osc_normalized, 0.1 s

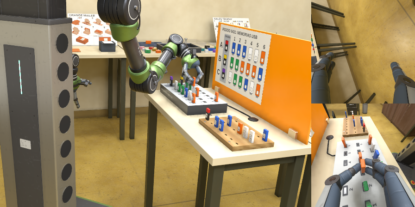R 498 -398 866, -68 -38 -62, -55 83 9, 5, tips 0 -12 145, 12 10 146, -12 10 146. L 510 221 700, 72 0 -69, -69 0 -72, 126, tips 0 75 145, 12 -74 147, -12 -74 147. Base. Camera -1029 -807 1263, 89 34 -31, 38 -93 5

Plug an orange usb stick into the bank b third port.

[-0.002, 0.001, -0.013, 0.000, 0.000, 0.000, 1.00, 0.000, 0.000, 0.000, 0.000, 0.000, 0.000, 0.000, 0.000, 0.000, 0.000, 0.000, 0.000, 0.000, 0.000, 0.000, -1.00, 0.000, 0.000, 0.000, 0.000, 0.000, 0.000, 0.000, 0.000, 0.000, 0.000, 0.000, 0.000]
